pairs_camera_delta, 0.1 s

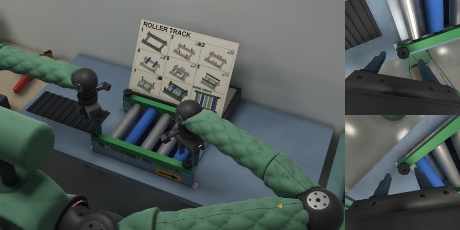R 54 145 1540, 1 72 70, -61 -55 58, 61. L -293 34 1660, 1 72 69, 53 58 -62, 84. Base. Camera 1322, -1 -72 -69

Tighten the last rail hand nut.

R: position x=+10 y=-14 z=-47 rotation rx=+0.2 ry=+0.3 rz=-0.3 grip=+40 | L: position x=-25 y=-25 z=-34 rotation rx=+0.0 ry=+0.0 rz=+0.1 grip=+26 | base forward=+0 left=+0 turn_left=+0.0
